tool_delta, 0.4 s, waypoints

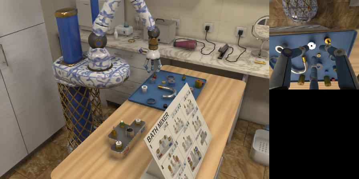R 105 718 1430, -1 100 0, 88 1 47, 34, tips 0 -25 146, 22 13 146, -22 12 146. Base. Camera 810, -1 52 86, 100 2 0

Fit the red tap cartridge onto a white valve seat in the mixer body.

R536540513499501493500t500499500i500500500m499501500 B500500500
